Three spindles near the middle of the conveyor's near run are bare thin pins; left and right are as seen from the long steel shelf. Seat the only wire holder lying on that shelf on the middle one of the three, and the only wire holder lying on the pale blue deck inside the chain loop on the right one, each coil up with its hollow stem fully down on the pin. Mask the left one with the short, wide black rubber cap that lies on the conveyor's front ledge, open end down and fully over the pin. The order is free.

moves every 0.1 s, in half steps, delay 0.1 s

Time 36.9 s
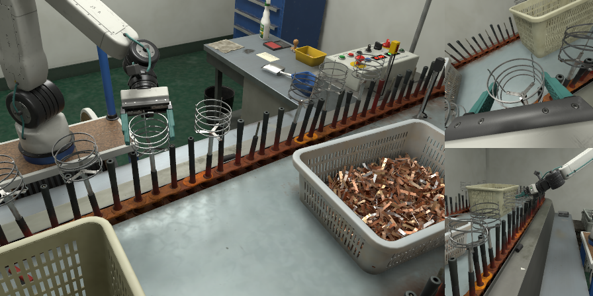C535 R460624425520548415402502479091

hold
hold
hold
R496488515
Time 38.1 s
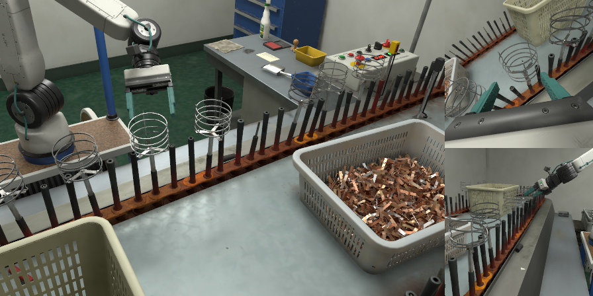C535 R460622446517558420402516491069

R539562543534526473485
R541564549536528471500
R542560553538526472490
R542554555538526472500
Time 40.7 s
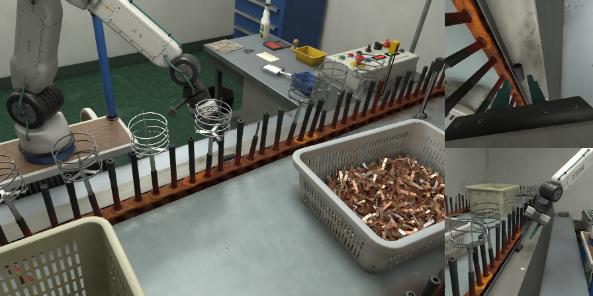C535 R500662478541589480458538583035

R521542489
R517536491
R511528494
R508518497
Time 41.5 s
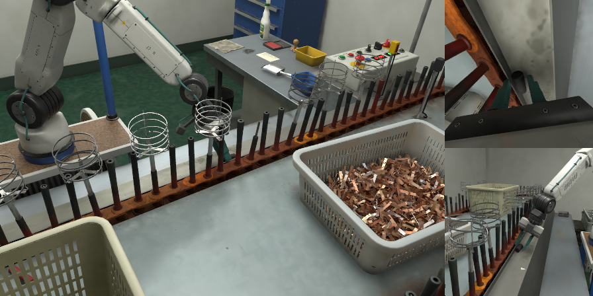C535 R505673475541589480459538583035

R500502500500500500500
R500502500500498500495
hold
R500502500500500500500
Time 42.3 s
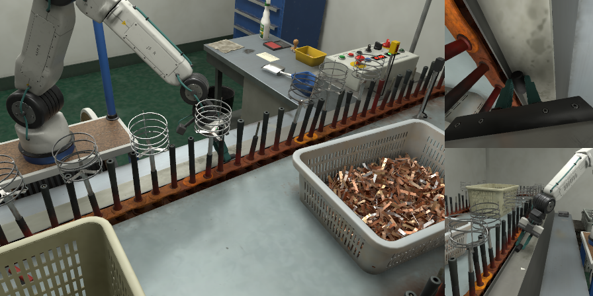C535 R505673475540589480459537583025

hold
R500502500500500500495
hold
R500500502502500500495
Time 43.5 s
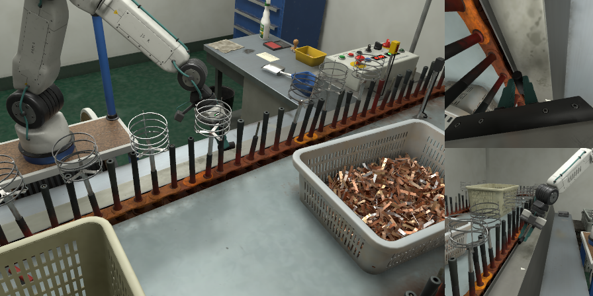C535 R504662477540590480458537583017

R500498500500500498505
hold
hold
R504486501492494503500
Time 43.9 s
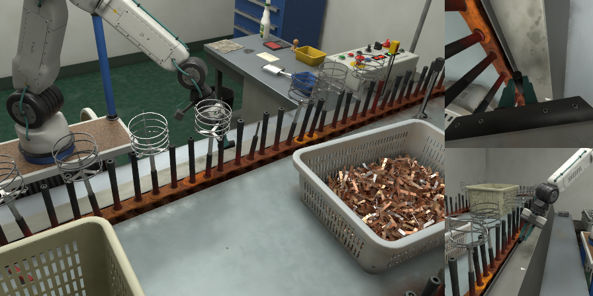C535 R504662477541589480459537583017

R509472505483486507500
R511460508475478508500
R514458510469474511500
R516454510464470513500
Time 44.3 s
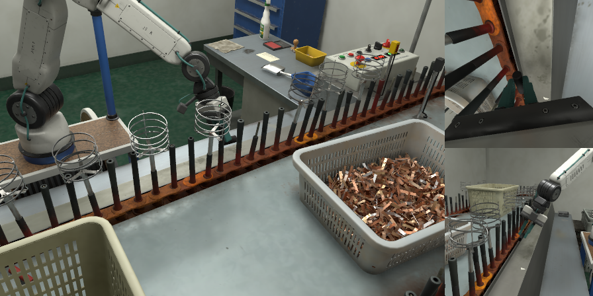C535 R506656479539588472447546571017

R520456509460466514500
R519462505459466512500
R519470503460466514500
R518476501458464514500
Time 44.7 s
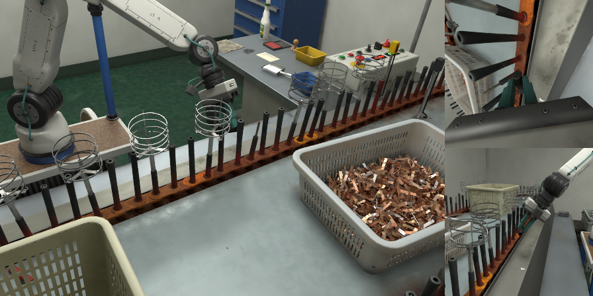C535 R510647480540581456427557539017

R518480499458464514500
R518480497459466512500
R520478495459466512500
R521476493460464514500
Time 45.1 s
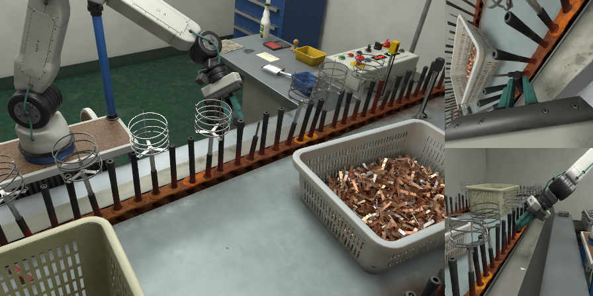C535 R515641480546567442415553494017

R521474491460464514500
R523468491459466512500
R523464489457466512500
R524460486458464514500
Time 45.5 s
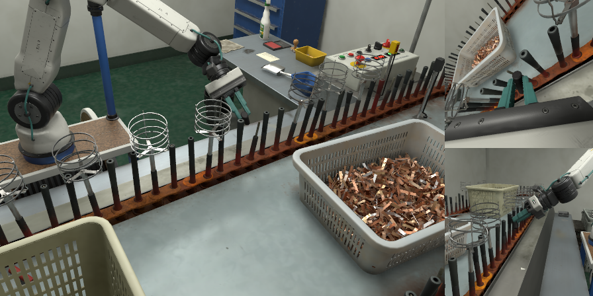C535 R519636478555555437416538461017

R526456486460466514500
R526456484461468512500
R524460484463468511500
R520472487467472511500
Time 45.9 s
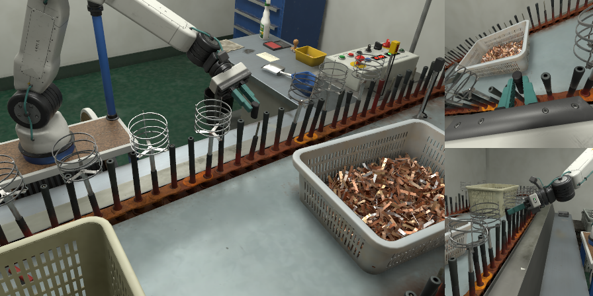C535 R525626474566542438428513432017

R515488492475478508500
R509502495482486505500
R506510497488490504500
R502514500
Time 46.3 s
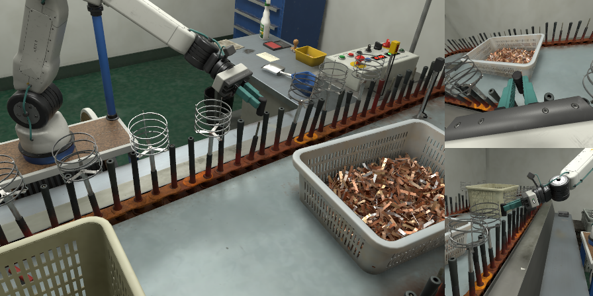C535 R528625473573535442439495421017

R498512498
R498506500
R500502500
hold
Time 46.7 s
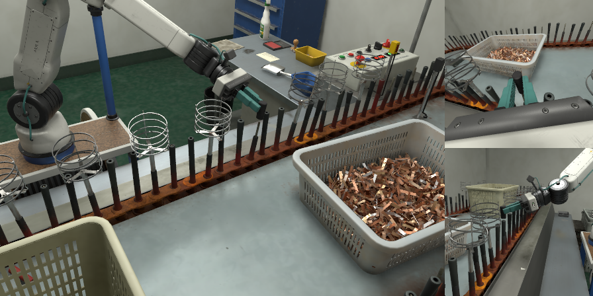C535 R528626473573535442440494420017

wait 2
R500502500
R502504500
R502506500502500502500
R500508500
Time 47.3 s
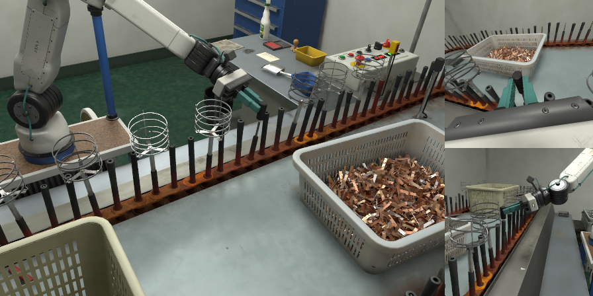C535 R529627473573536442440495420017

R498510500
R498512500
R500512500
R500512500
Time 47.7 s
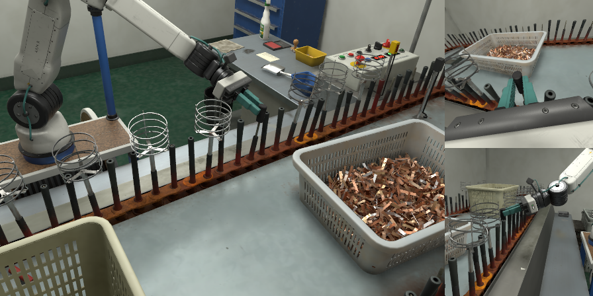C535 R528630473573537442440495420017

R498510500
R498510500
R498512500
R498512500
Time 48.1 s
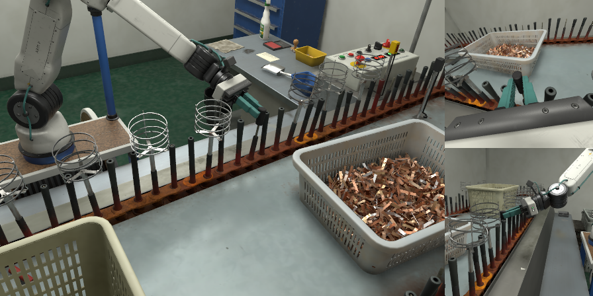C535 R528632473573537442440495420017

R498510500
R498510500
R498510500
R500510500
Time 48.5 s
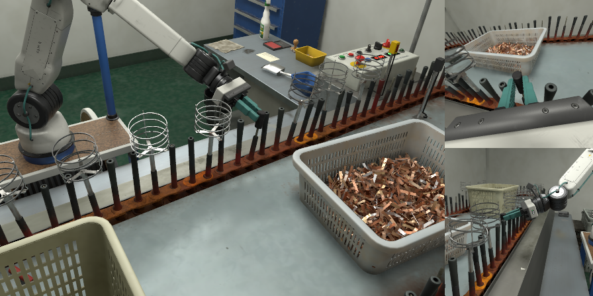C535 R528635473573537442440495420017

R500510500
R498510500
R498510500
R498512500
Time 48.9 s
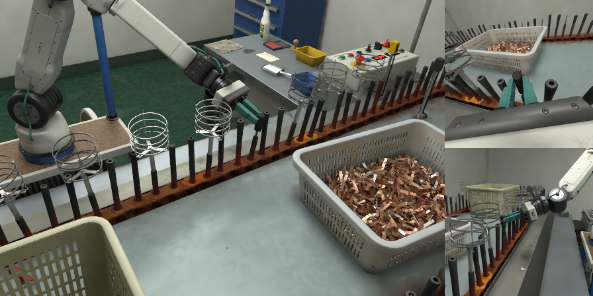C535 R528637473573537442440495420017

R498512500
R500510500
R500512500
R498512500
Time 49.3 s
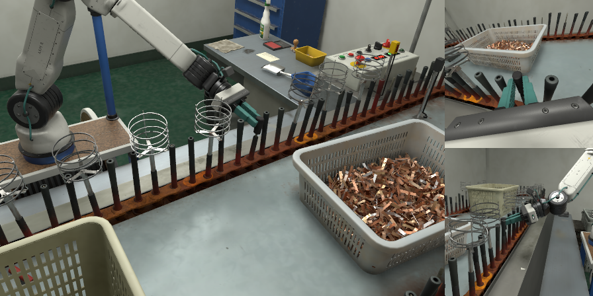C535 R527640473573537442440495420017

R498510500
R498510500
R498510500
R500500500500500500500
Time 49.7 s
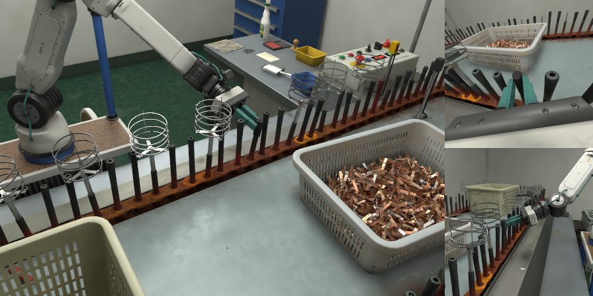C535 R527641473574535442440495420017

hold
hold
hold
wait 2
R500500500500500502514
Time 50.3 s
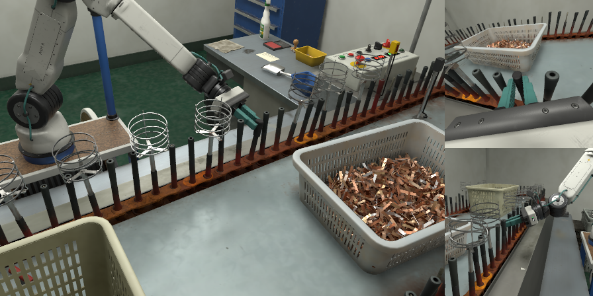C535 R527641473573536442440495420017

hold
hold
hold
hold
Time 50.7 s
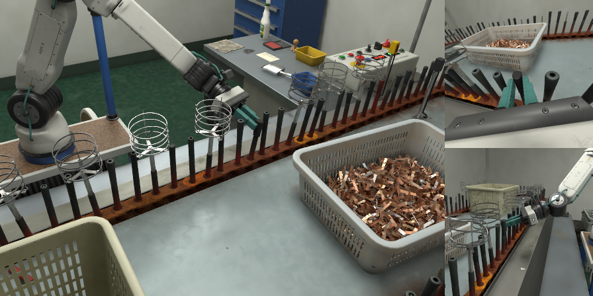C535 R527641473573536442440495420031

hold
R498498500
R489490508
R478482517500500500515
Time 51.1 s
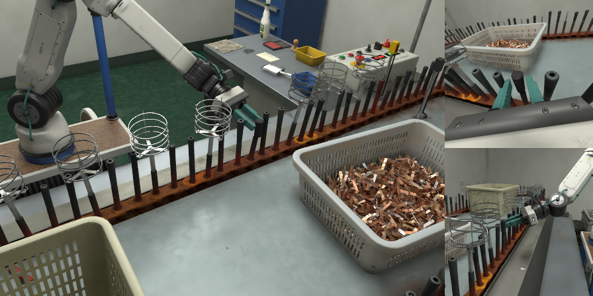C535 R526640473573537442440495420031

R466472527
R457464535500500500529
R449454540
R447454542500500500526
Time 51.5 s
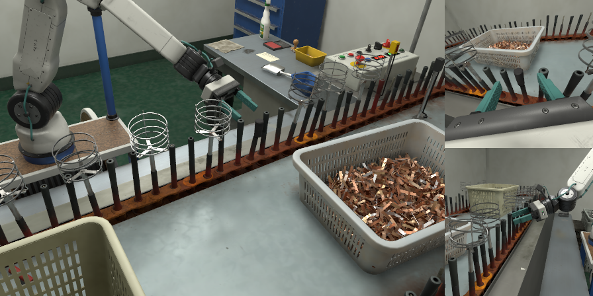C535 R517632481573536442440495420075

R451458537
R460466530500500500510
R471476520
R482484515
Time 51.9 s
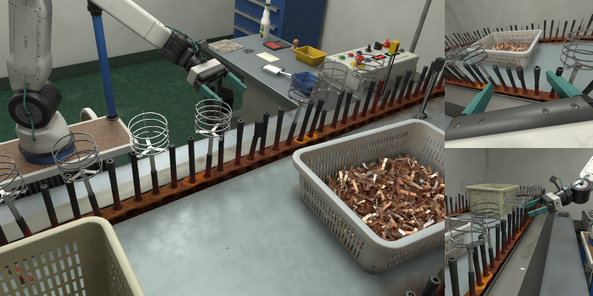C535 R508625488573536443440495420110

R491492507
hold
hold
hold
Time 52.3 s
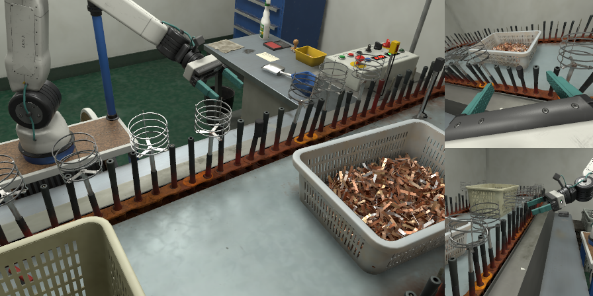C535 R507624489573536442440495420110

hold
hold
hold
hold
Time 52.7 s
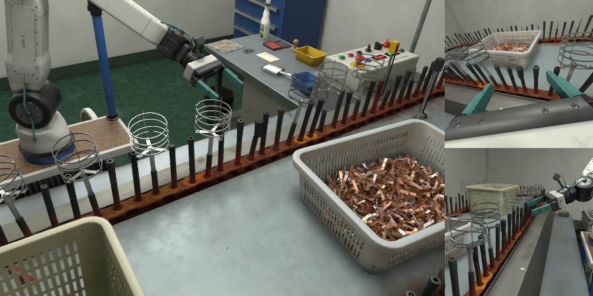C535 R507624489573536442440495420110

hold
hold
hold
hold
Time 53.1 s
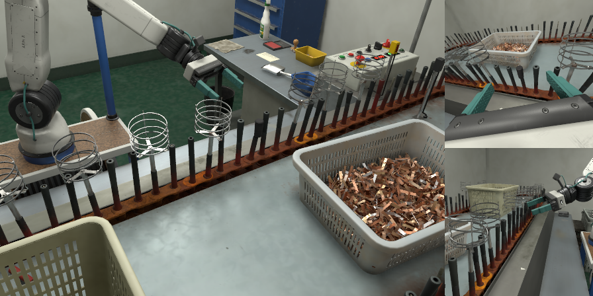C535 R507624489573536442440495420110

done
